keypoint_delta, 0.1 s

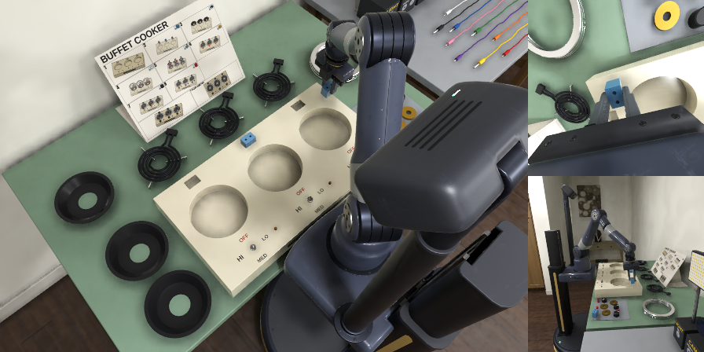R 202 982 884, -1 100 10, 65 8 -76, 26. Base. Camera 1118, 0 87 50, 100 0 0

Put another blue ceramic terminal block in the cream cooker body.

R447495481506499499493499514 B500500500
